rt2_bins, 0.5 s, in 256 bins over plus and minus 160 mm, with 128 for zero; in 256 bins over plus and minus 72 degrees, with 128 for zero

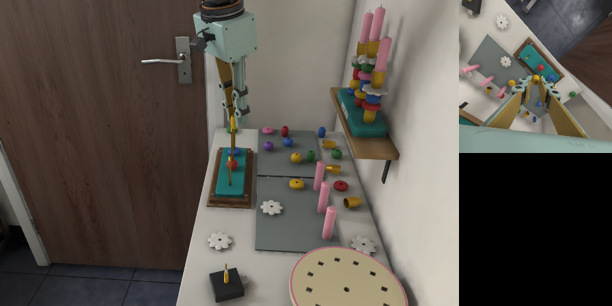R 664 535 200, 12 10 -99, -61 79 0, 22. Base. Camera 711 -254 599, -7 84 -54, 100 8 -1

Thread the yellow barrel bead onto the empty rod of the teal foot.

0 122 89 101 128 128 128 234 128 128 128
